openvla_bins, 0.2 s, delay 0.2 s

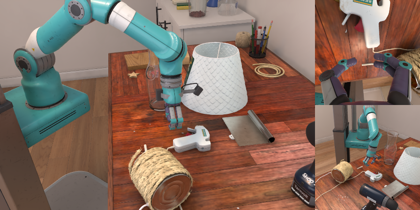R 44 60 845, 4 92 38, 21 36 -91, 32, tips 0 -28 109, 10 18 109, -10 18 109. Camera 573, -5 -85 -53

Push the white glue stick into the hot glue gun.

117 131 125 134 177 153 46 128 132 128 128 128 128 128 128 128
